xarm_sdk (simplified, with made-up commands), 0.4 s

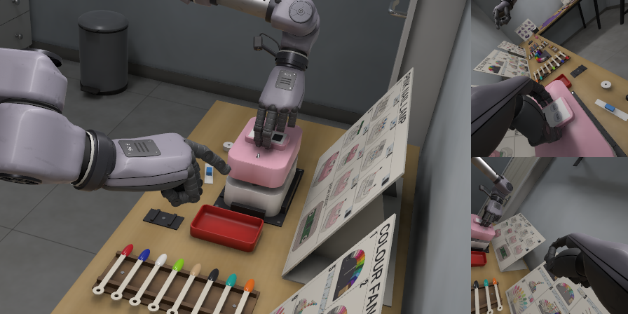R 329 -200 293, 35 33 -88, 64 60 48, 0, tips 32 78 95, 26 110 122, 5 41 64, -11 37 59, -27 36 54. L 327 282 133, 0 0 -100, 0 100 0, 46, tips 15 -17 124, 23 -78 125, 5 -78 125, -11 -40 60, -27 -38 55. Base. Camera 535 -800 759, -20 82 -53, 95 30 10
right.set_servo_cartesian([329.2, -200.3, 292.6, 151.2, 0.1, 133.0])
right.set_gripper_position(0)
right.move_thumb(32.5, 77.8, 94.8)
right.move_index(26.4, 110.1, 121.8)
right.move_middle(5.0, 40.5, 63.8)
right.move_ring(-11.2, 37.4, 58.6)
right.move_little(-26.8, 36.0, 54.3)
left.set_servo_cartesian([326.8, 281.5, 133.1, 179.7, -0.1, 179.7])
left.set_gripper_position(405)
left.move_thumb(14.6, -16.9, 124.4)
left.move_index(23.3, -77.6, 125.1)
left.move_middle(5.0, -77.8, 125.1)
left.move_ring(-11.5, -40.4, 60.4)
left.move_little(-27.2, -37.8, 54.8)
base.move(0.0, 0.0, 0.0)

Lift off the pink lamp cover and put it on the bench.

right.set_servo_cartesian([329.2, -200.2, 292.5, 151.2, 0.1, 133.0])
right.move_thumb(32.4, 78.6, 94.7)
right.move_index(26.7, 110.2, 121.7)
right.move_middle(5.0, 40.5, 63.7)
right.move_ring(-11.1, 37.2, 58.4)
right.move_little(-26.7, 36.0, 54.2)
left.set_servo_cartesian([327.3, 281.1, 189.6, 179.8, -0.2, 179.7])
left.set_gripper_position(273)
left.move_thumb(18.1, -52.3, 113.4)
left.move_index(21.3, -58.8, 121.1)
left.move_middle(5.0, -58.8, 119.1)
left.move_ring(-11.5, -41.4, 57.4)
left.move_little(-27.2, -38.8, 52.7)
base.move(0.0, -0.1, 0.0)
